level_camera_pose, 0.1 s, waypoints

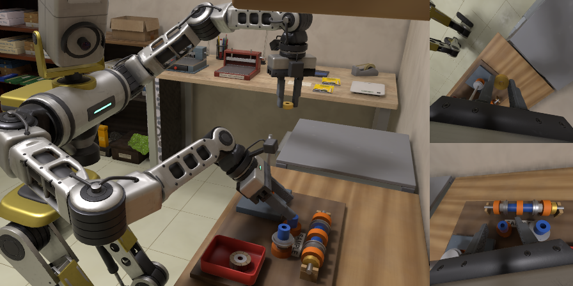R 170 473 724, 76 64 -8, -10 0 -99, 58. L 196 319 971, 0 100 0, 99 0 14, 29. Base. Camera 554, 1 41 91, 100 -2 0
R542618431576564492490500401058 L549580493500600500599500514029 B500500500

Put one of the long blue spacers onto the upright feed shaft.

R543619431576564492490500401036 L549580493500600500599500514000
